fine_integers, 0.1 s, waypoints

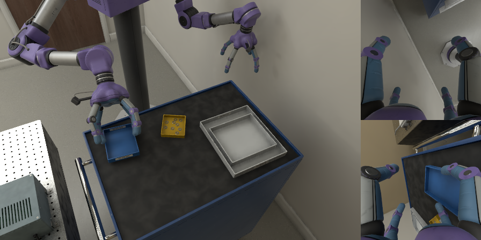R 639 -561 1045, 71 -39 -59, -2 82 -57, 147, tips 0 -86 179, 80 0 178, -2 80 178, -86 0 179. L 604 258 891, 0 0 -100, 0 -100 0, 195, tips 0 110 179, 110 0 179, 0 -110 179, -110 0 179. Camera 1148 -818 1756, -43 48 -76, 73 68 2
63920,-56089,104513,-3229,22733,-6996,14687,0,-8645,17907,8028,-8,17824,-190,8002,17837,-8554,0,17935,60406,25808,89091,-31414,2,-65,19540,0,10979,17881,10987,1,17877,2,-10987,17877,-10987,-2,17877

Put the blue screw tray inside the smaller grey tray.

64655,-55407,107513,-3204,22736,-6956,13118,0,-8638,17906,7117,664,17787,475,7035,17790,-8589,0,17932,60399,25819,89091,-31415,0,-66,19540,0,10979,17881,10987,1,17877,2,-10987,17877,-10987,-2,17877
